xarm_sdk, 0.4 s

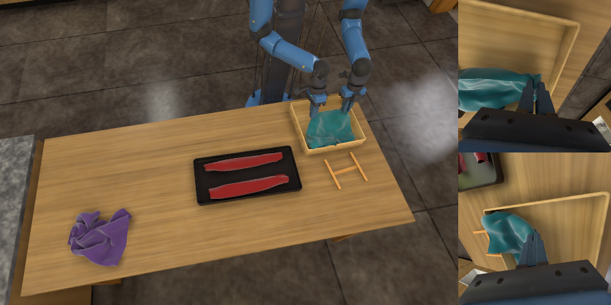R 426 -22 99, 34 0 -94, -94 -2 -34, 2. L 427 137 99, 20 -1 -98, 2 100 0, 11. Base. Camera 1036 -519 1121, -44 7 -90, 19 98 -2
right.set_servo_cartesian([426.5, -22.1, 98.9, -159.9, -0.6, -88.7])
right.set_gripper_position(18)
left.set_servo_cartesian([426.8, 137.1, 98.8, -179.8, 11.8, 179.1])
left.set_gripper_position(99)
base.move(0.0, 0.0, 0.0)

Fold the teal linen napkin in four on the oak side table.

right.set_servo_cartesian([402.6, -21.2, 67.9, -161.2, -0.8, -88.7])
right.set_gripper_position(26)
left.set_servo_cartesian([402.6, 137.8, 67.1, -179.8, 9.0, 179.1])
left.set_gripper_position(72)
base.move(0.0, 0.1, 0.0)
